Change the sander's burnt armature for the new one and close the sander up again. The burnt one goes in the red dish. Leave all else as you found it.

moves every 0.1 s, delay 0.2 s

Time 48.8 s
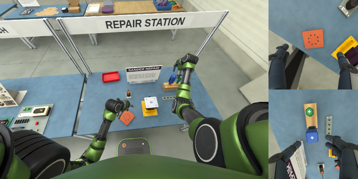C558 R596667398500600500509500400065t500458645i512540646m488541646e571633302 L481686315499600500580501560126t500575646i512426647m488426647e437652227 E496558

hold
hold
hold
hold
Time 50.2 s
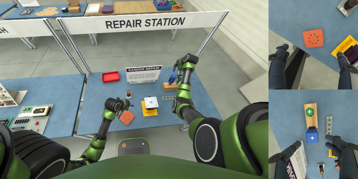C558 R596667398500600500509500400065t500458645i512540646m488541646e571633302 L481685315499600499580501560126t500575646i512426647m488426647e437652227 E496558

R500534501t500503500i500498500m500498500 L522484500516513500500t500489500m500511500
R500539500 L527481500520516501500t500489499i500510499m500510499
R499544499 L531479500523518501500t500489499i500510499m500510499
R499547499t500502500i500497500m500497500 L532478500523519501500t500495501i500504501m500504501
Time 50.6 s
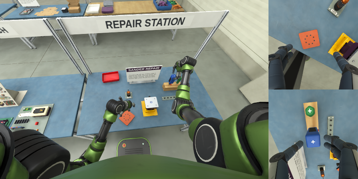C558 R597675399500600499509499400056t500463645i512537646m488537646e571634301 L486682316499599512586495552109t500564646i512438647m488437647e436652226 E496558

R499544499t500512498i500491499m500491499 L532478501524519500500t500478500i500517501m500517501
R499538499t500503500i500497500m500497500 L531478501523519500500t500494500i500504500m500505500
R499528499t500513498i500490499m500490499 L531479501523519500500t500478498i500517499m500517499
R499520499t500502501i500497501m500497501 L531478502523520500500t500509499i500495499m500495499
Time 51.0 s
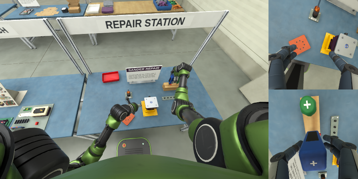C558 R597691399500600499509499400047t500468644i512533646m488533646e570634300 L497674317504592538595485528080t500547646i512451648m488450648e431651224 E496558

R499511499t500503501i500496501m500496501 L531479501524520500500
Rt500499501i500501501m500501501 L531479501524519500500
Rt500517495i500488497m500488497 L531479501524519501500
Rt500533485i500475491m500475491 L531479502523519501500
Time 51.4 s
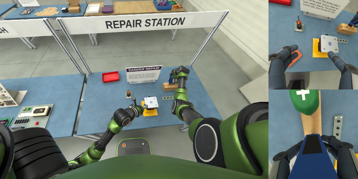C558 R597698400500600500509500400041t500471645i512529647m488529647e570634300 L510666319516576562598481497087t500553645i512449647m488449647e426650223 E496558

Rt500542476i500467486m500467486 L531479503523519501500
R500497498 L531479503523519500500
R500485498t500541477i500466486m500467486 L530481504524520500500
R500470498 L529484506523520500500
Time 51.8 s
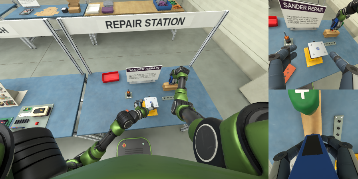C558 R596698399500600500509500400035t500474644i512526646m488526646e570635300 L521658320531557576595487471090t500554645i512447647m488447647e426650225 E496558

R500453499i500467486 L527487510521517500500
R499442498 L526491513518514500500
R498437498 L526497519511509500500
R495437495500499500500 L526502525
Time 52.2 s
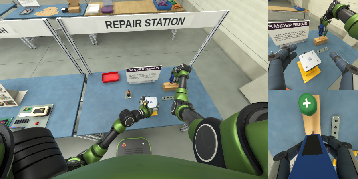C558 R597686399500600500509500400035t500474644i512526646m488526646e570635299 L531653323547538580586497450090t500554645i512447647m488447647e430651228 E496558

R486447486499492500500 L524508529
R476460475499485500500 L522511530
R465473462499477500500 L518511529
R458481454500473500500 L515510525501500500500
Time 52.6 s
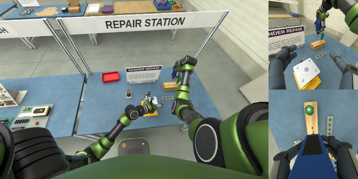C558 R594669397500600500514500401035t500474644i512526646m488526646e570635300 L539655332551534579584500446090t500554645i512447647m488447647e437653234 E496558

R454486450500471500500 L509506515
R453488450500471501500 L504503506
R453488450499470501500
R453488450499470501500 L500500501
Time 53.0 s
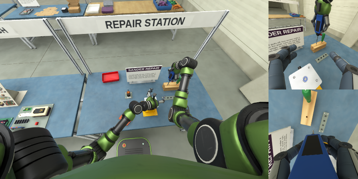C558 R581663382501600501543500410035t500474644i512526646m488526646e566641291 L545658340551534579584500446090t500554645i512447647m488447647e443653241 E496558

R454489451499470500500 L505503509
R456489453499472500500 L511507518
R462491460499476500500 L516511526
R471493469500482501500 L518512529
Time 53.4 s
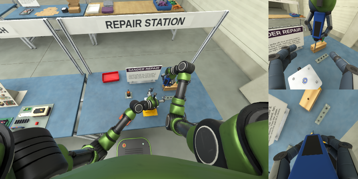C558 R564659364501600500574500433035t500474644i512526646m488526646e560647279 L547659343551534579584500446090t500554645i512447647m488447647e446653245 E496558

R483496482500489501500 L518512528
R491497491 L516510525
L511507516
hold
